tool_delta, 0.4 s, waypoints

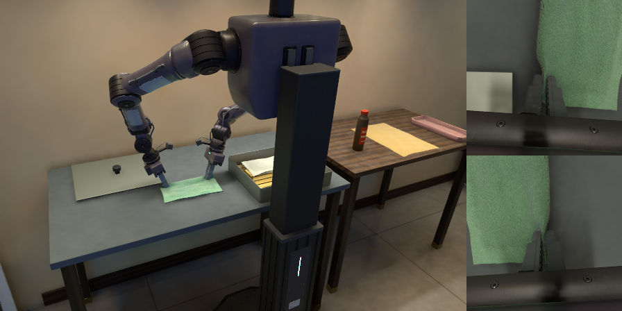R -97 788 1362, -28 93 -22, -38 10 92, 5. L -270 788 1291, 36 93 3, 38 -11 -92, 5. Base. Camera 1630, 1 45 89, 100 -2 0

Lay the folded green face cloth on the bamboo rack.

R546423371489500495495 L546577371512500504495 B500500500
